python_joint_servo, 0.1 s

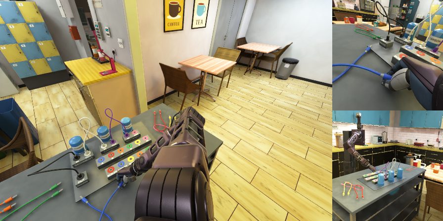R joints -22 75 -33 104 137 11 -30, 335 -323 15, 15 48 -86, 96 -29 0, 0, tips 13 35 104, 15 43 104, 6 38 52, -8 36 47, -18 35 43. Torso joints 808. Base. Head -78 37. Camera 67 -89 683, 16 -78 -60, -98 -20 0
arm.servo_j([-0.382, 1.312, -0.570, 1.814, 2.397, 0.192, -0.525])
arm.gripper.move(0.000)
arm.move_thumb(0.013, 0.035, 0.104)
arm.move_index(0.015, 0.043, 0.104)
arm.move_middle(0.006, 0.038, 0.052)
arm.move_ring(-0.008, 0.036, 0.047)
arm.move_little(-0.018, 0.035, 0.043)
torso.move(0.808)
base.move(0.000, 0.000, 0.000)
head.move(-1.365, 0.647)

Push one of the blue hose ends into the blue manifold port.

arm.servo_j([-0.388, 1.307, -0.564, 1.810, 2.390, 0.189, -0.522])
arm.move_thumb(0.013, 0.034, 0.104)
arm.move_index(0.014, 0.043, 0.104)
arm.move_ring(-0.009, 0.036, 0.048)
